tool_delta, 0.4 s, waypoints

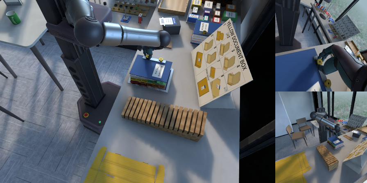R 46 776 746, 0 100 -1, -39 1 92, 16, tips 13 30 124, 23 61 125, 6 60 124, -10 43 56, -22 42 51. Base. Camera 882, -1 84 54, 100 2 0

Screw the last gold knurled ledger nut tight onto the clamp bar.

R501499499499500590485t505520494i498490497m500493497r500500500l500500500 B500500500
